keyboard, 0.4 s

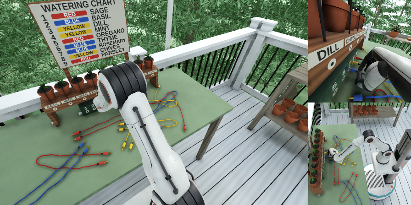R -181 697 737, -9 87 48, 83 -21 53, 0, tips 24 55 155, 26 77 158, 9 62 105, -14 57 94, -30 56 84. Base. Head -33 44. Camera 721, 0 69 72, 100 0 0

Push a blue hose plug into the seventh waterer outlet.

> a4 r2 w4 thumb 1 2 -2 index 1 -3 -2 middle 0 0 -4 ring 0 0 -4 little 0 0 -3
